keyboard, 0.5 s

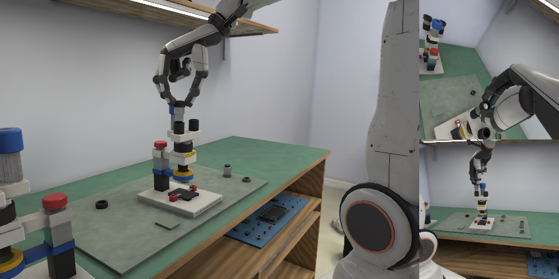R -74 55 754, -9 100 -1, -100 -9 -5, 21, tips 22 45 176, 34 88 178, 9 87 177, -14 61 79, -31 59 72. Base. Camera 359, 0 21 98, 100 -1 0

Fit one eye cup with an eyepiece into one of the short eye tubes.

> f14 w1 x15
